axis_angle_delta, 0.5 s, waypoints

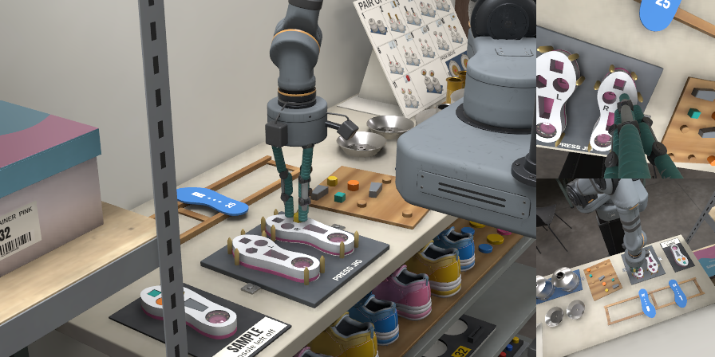R 421 11 51, -1 0 -100, 87 -49 -1, 17. Camera -386 1154 740, 55 -73 -41, -80 -60 -2

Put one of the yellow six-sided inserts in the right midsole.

position: 0.0 -0.1 -0.6; gripper: 2.7
